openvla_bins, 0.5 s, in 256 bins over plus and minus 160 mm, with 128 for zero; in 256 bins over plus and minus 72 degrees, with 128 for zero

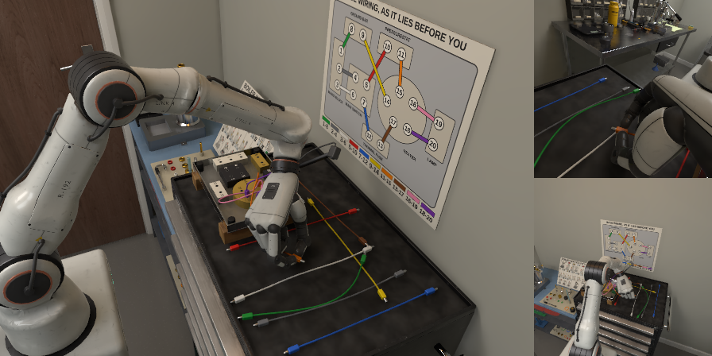R 63 182 940, 31 90 31, -62 44 -65, 0, tips 24 52 154, 26 80 156, 9 62 94, -14 59 84, -31 58 76. Base. Camera 740, 0 -80 -60

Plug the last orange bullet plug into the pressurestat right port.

124 68 104 136 100 124 0 128 128 129 128 128 128 128 128 128 128 128 129 128 128 128 128 128 128
